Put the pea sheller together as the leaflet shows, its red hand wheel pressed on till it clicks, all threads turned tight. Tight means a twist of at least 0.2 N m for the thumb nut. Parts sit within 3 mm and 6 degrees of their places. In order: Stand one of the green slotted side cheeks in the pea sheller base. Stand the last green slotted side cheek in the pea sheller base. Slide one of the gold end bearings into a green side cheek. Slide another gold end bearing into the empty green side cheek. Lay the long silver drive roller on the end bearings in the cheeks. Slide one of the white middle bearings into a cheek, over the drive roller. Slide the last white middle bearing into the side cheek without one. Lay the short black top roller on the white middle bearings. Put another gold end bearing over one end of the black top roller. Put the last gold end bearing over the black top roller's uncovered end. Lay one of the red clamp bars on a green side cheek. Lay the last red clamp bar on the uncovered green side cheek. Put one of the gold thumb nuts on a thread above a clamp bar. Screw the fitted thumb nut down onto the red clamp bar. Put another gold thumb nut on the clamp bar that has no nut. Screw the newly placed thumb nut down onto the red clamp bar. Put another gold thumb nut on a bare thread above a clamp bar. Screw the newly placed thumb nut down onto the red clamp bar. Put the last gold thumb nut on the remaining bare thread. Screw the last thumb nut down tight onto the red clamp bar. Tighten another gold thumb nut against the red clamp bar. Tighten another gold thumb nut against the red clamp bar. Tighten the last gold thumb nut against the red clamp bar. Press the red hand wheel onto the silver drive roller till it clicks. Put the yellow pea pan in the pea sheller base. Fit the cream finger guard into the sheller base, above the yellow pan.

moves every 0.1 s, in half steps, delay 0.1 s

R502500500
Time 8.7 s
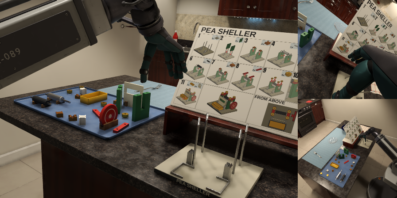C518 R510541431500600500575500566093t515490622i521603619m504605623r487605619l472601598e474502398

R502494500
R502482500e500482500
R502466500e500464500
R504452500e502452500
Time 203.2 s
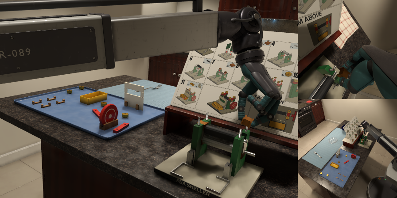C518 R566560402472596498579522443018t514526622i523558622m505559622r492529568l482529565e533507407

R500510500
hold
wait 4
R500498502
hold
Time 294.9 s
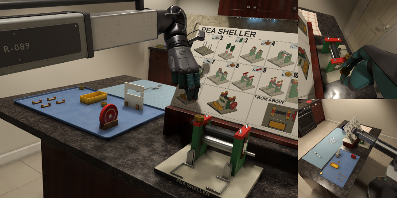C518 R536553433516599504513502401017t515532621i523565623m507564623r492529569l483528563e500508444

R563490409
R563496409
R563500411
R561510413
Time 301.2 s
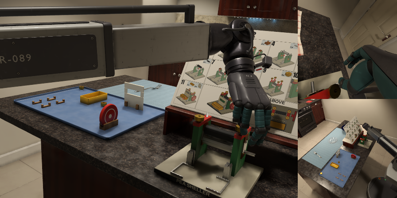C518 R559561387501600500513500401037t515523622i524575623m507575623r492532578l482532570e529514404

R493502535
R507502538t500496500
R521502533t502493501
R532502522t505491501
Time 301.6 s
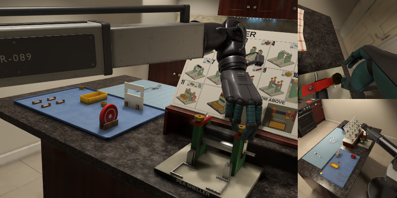C518 R558561393500600500513500401034t509526621i524575623m507575623r492532578l482532570e527514409

R537502505t510492502
R537502485t512498501
R528502470t510504500
R513500461t506507499
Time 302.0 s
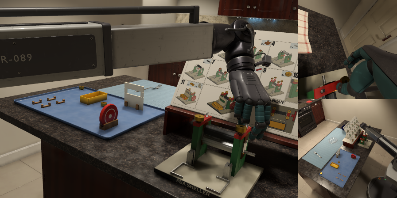C518 R564561393500600500513500401049t517511623i524575623m507575623r492532578l482532570e533514411

R495500464t501509499
R482500471t499506499
R475500486t496503500
R472500500t496500500
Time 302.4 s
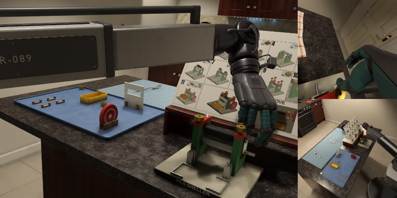C518 R562561386500600500513500401040t519520622i524575623m507575623r492532578l482532570e532514404

R475500516t496499500
R480502528
R493502535
R507502538t499495501
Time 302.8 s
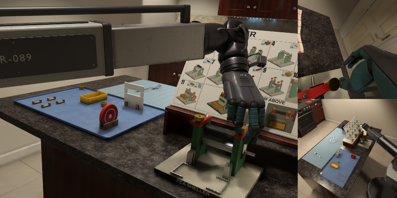C518 R557561389501600500513500401035t514525621i524575623m507575623r492532578l482532570e527514406

R523502532t501493501
R532502520t504492502
R536502503t509494502
R535502485t511499501
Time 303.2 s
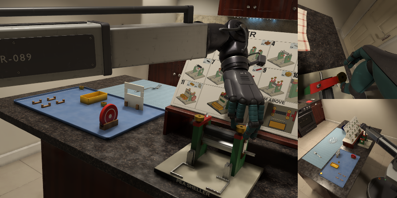C518 R560561395500600500513500401045t508515622i524575623m507575623r492532578l482532570e530514411

R526500472t510505500
R513500463t507509499
R497500462t502511499
R484500469t499508499
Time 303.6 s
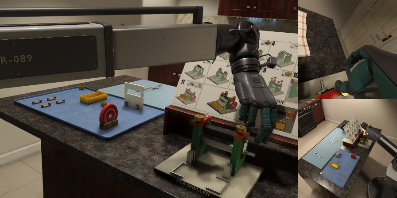C518 R564561389500600500513500401044t520516622i524575623m507575623r492532578l482532570e534514408

R475500484t497505499
R472500500t496501500
R475500516t496499500
R482500527t497498500
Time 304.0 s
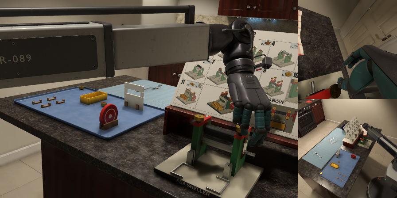C518 R559561387501600500513500401038t517522622i524575623m507575623r492532578l482532570e529514404

R488502529t498496500
Rt499493501
Rt501492501
hold
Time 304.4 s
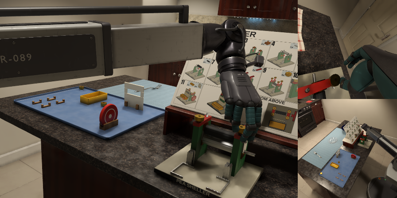C518 R557561390501600500513500401036t514524621i524575623m507575623r492532578l482532570e526514407

Rt501493501
Rt502493501
hold
Rt503495501
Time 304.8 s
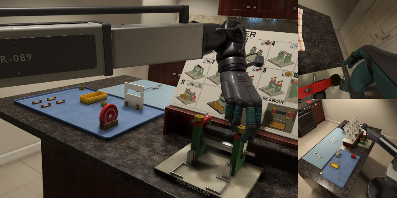C518 R557561391500600500513500401040t513520622i524575623m507575623r492532578l482532570e527514408

hold
R504500506
R509500515t504497501
R518502525
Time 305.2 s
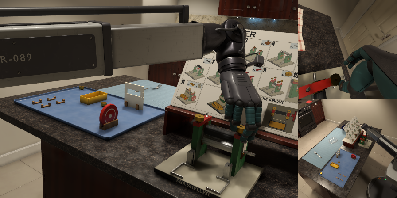C518 R557561391500600500513500401042t513518622i524575623m507575623r492532578l482532570e527514408

R528502522t506498501
R535502511t507500501
R536500493t507504500
R530500478t506507499
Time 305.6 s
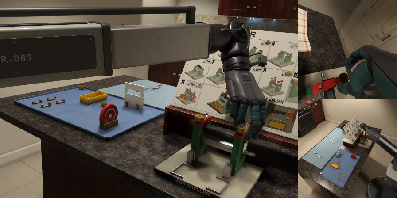C518 R562562395500600500513500401048t516512623i524575623m507575623r492532578l482532570e531514411

R515500467t502507499
R501500464t500507499
R488500469t497503499
R478500478t496501500
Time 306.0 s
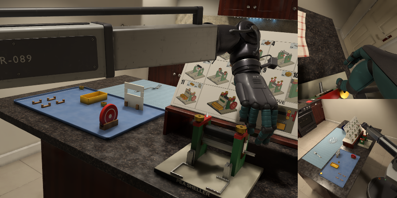C518 R564562388500600500513500401040t519520622i524575623m507575623r492532578l482532570e534514406

R473500492t496500500
R473500508t498499500
R478500524
R487500533
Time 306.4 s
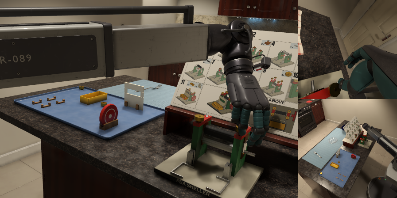C518 R558562387501600500513500401038t515522622i524575623m507575623r492532578l482532570e529514404

R499502538
R513502537t500492501
R526502526t503490502
R535502513t507490502
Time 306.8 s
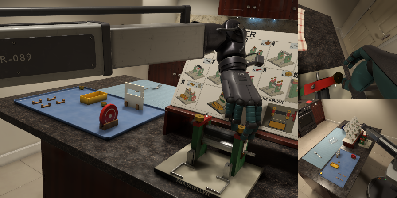C518 R558561393500600500513500401037t508523621i524575623m507575623r492532578l482532570e528514410

R538502495t511495502
R533502479t511502501
R519502466t508506500
R505502461t504509499
